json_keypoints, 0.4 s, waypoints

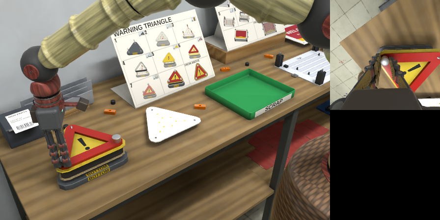R 586 497 99, 0 -1 -100, 86 -50 1, 24. Base. Camera -140 688 709, 67 -50 -55, -60 -80 -1
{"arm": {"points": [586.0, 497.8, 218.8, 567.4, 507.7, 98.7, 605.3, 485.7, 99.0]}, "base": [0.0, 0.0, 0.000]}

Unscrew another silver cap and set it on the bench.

{"arm": {"points": [587.3, 496.9, 218.4, 569.1, 489.6, 98.5, 604.2, 504.4, 98.4]}, "base": [0.1, 0.1, 0.000]}
